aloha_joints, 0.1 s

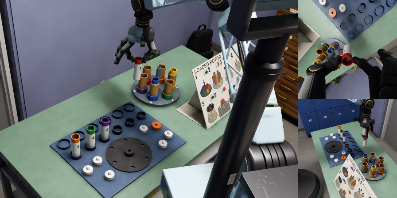R joints 3 48 23 76 -22 57 -54, 866 136 1132, 6 -1 -100, 21 98 0, 27, tips 0 -27 176, 30 97 175, 0 24 178, -30 95 176. Torso joints 666. Camera -465 525 2007, 74 -26 -62, -25 -96 10
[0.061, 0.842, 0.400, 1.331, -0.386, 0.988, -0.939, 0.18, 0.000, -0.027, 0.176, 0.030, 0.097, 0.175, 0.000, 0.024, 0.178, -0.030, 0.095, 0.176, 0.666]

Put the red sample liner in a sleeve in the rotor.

[0.078, 0.905, 0.399, 1.167, -0.383, 1.076, -1.010, 0.08, 0.000, -0.014, 0.172, 0.030, 0.094, 0.176, 0.000, 0.004, 0.171, -0.030, 0.095, 0.176, 0.666]
